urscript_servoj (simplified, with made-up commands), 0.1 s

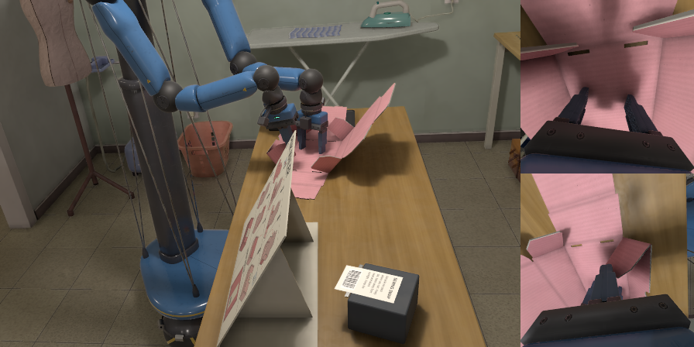R joints -25 18 88 5 -93 -84, 532 20 79, 17 18 -97, -92 -31 -22, 0. L joints -8 17 80 4 -96 -79, 531 136 15, 0 -6 -100, 100 4 0, 66. Torso joints 770. Base. Camera 1402 -1095 749, -59 65 -48, 77 63 -10
right: servoj([-0.4385, 0.3116, 1.5414, 0.0951, -1.6212, -1.4576])
right: rq_move(255)
left: servoj([-0.1413, 0.2884, 1.3950, 0.0626, -1.6739, -1.3867])
left: rq_move(77)
set_torso([0.770])
set_base([0.000, 0.000, 0.0000])

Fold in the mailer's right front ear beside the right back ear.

right: servoj([-0.3737, 0.4250, 1.4382, 0.1417, -1.6584, -1.5060])
left: servoj([-0.1337, 0.2844, 1.3442, 0.0741, -1.6205, -1.4008])
left: rq_move(75)
set_torso([0.769])
set_base([0.000, 0.000, -0.0002])
